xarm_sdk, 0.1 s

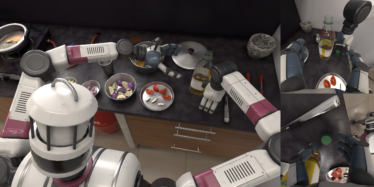R 586 -400 54, 0 0 -100, -94 34 0, 58, tips 0 -39 145, 23 37 147, 0 37 147, -23 37 147. L 666 -231 222, 13 -93 -35, -99 -14 0, 120, tips 0 70 145, 23 -68 147, 0 -68 147, -23 -68 147. Camera 111 -227 878, 49 16 -85, 19 -98 -8
right.set_servo_cartesian([586.0, -400.4, 53.6, -180.0, -0.1, -109.9])
right.set_gripper_position(393)
right.move_thumb(0.0, -39.1, 145.0)
right.move_index(23.0, 36.9, 146.5)
right.move_middle(0.0, 36.9, 146.5)
right.move_ring(-23.0, 37.0, 146.5)
left.set_servo_cartesian([665.6, -231.1, 221.7, 179.9, -69.8, -81.8])
left.set_gripper_position(810)
left.move_thumb(0.0, 69.9, 145.0)
left.move_index(23.0, -68.0, 147.0)
left.move_middle(0.0, -68.0, 147.0)
left.move_ring(-23.0, -68.0, 147.0)

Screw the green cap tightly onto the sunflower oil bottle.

right.set_servo_cartesian([587.9, -400.6, 34.6, -179.9, -0.1, -109.9])
right.set_gripper_position(331)
right.move_thumb(0.0, -34.1, 145.0)
right.move_index(23.0, 31.9, 146.5)
right.move_middle(0.0, 31.9, 146.5)
right.move_ring(-23.0, 32.0, 146.5)
left.set_servo_cartesian([665.8, -230.9, 221.8, 179.9, -69.8, -81.8])
left.set_gripper_position(816)
left.move_thumb(0.0, 70.7, 145.0)
left.move_index(23.0, -68.2, 146.7)
left.move_middle(0.0, -68.2, 146.7)
left.move_ring(-23.0, -68.2, 146.7)
